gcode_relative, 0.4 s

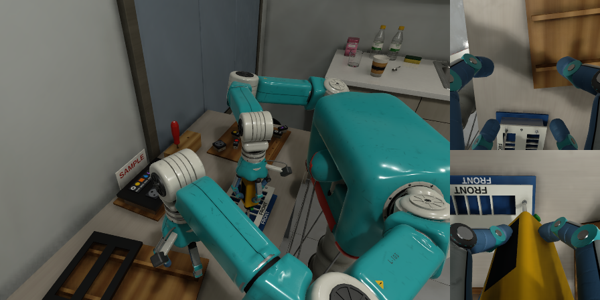R 345 53 204, 1 0 -100, 94 35 1, 35, tips 0 -24 122, 25 0 122, 0 25 122, -24 0 122. L 491 270 248, -1 -1 -100, 91 41 -1, 76, tips 0 45 123, 44 0 123, 0 -45 123, -44 0 123. Base. Camera 419 612 757, -1 -81 -59, -100 1 0

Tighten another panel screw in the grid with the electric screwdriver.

T1 G91 G1 X0.1 Y-0.4 Z-1.5 A0.0 B0.0 C0.0 S20.0
T2 G91 G1 X0.0 Y0.0 Z0.0 A0.0 B0.0 C0.0 S76.5
